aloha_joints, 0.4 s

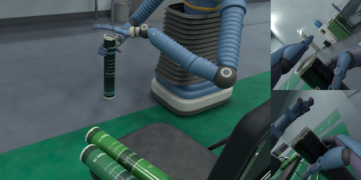R joints 39 38 -41 115 18 -6 108, 690 -11 498, 12 99 1, 99 -13 4, 65, tips 11 6 145, 22 87 142, 6 85 143, -10 88 137. L joints 63 37 -59 125 9 -44 43, 704 -45 529, 47 -40 -79, -59 53 -61, 32, tips 62 -120 83, 27 -161 111, 4 -172 118, -19 -162 112. Torso joints 52. Camera 1385 1251 1080, -49 -71 -50, -84 53 7
[1.097, 0.641, -1.027, 2.186, 0.155, -0.763, 0.747, 0.27, 0.062, -0.120, 0.083, 0.027, -0.161, 0.111, 0.004, -0.172, 0.118, -0.019, -0.162, 0.112, 0.681, 0.661, -0.723, 2.010, 0.315, -0.099, 1.878, 0.56, 0.011, 0.006, 0.145, 0.022, 0.087, 0.142, 0.006, 0.085, 0.143, -0.010, 0.088, 0.137, 0.052]

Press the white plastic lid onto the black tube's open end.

[1.057, 0.607, -1.002, 2.192, 0.075, -0.817, 0.773, 0.27, 0.062, -0.120, 0.083, 0.027, -0.161, 0.111, 0.004, -0.172, 0.118, -0.019, -0.162, 0.112, 0.628, 0.612, -0.663, 2.024, 0.280, -0.141, 1.860, 0.43, 0.013, 0.026, 0.146, 0.021, 0.068, 0.140, 0.006, 0.076, 0.141, -0.010, 0.085, 0.137, 0.052]
